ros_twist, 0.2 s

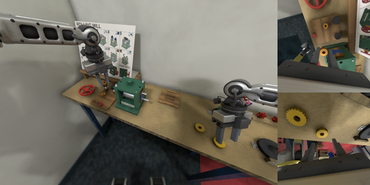R 255 -357 897, -50 -5 -86, 11 -99 0, 55. L 500 171 999, 1 -1 -100, 64 -77 1, 24. Base. Camera 122 -1 1292, 72 -1 -70, -1 -100 0

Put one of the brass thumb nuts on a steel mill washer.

right_twist: {linear: {x: 0.000, y: 0.000, z: 0.000}, angular: {x: 0.00, y: 0.00, z: 0.00}}
right_gripper: {position: 0.055}
left_twist: {linear: {x: -0.034, y: -0.160, z: 0.134}, angular: {x: 0.00, y: 0.03, z: 1.82}}
left_gripper: {position: 0.014}
cmd_vel: {linear: {x: 0.000, y: 0.000}, angular: {z: 0.00}}
